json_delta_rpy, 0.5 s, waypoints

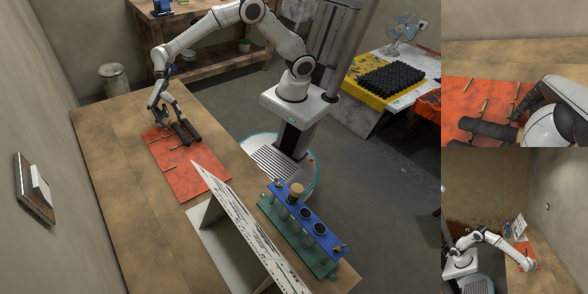R 662 -213 56, -14 68 -72, 93 -17 -34, 25, tips 21 34 177, 22 99 178, 9 62 105, -14 57 94, -30 55 85. Base. Camera 1067 513 782, -47 -48 -74, -74 68 3

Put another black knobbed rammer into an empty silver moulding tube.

{"arm": {"position": {"x": -0.7, "y": -0.5, "z": -19.2}, "rotation": {"roll": -0.1, "pitch": 0.0, "yaw": -0.1}, "thumb": {"thumb_x": 0.1, "thumb_y": 0.7, "thumb_z": 0.0}, "index": {"index_x": -0.2, "index_y": -0.4, "index_z": -0.1}, "middle": {"middle_x": -0.1, "middle_y": 0.2, "middle_z": 0.3}, "ring": {"ring_x": -0.1, "ring_y": 0.0, "ring_z": 0.0}, "little": {"little_x": 0.4, "little_y": 0.1, "little_z": 0.1}}, "base": {"forward": 0.0, "left": 0.1, "turn_left": 0.0}}
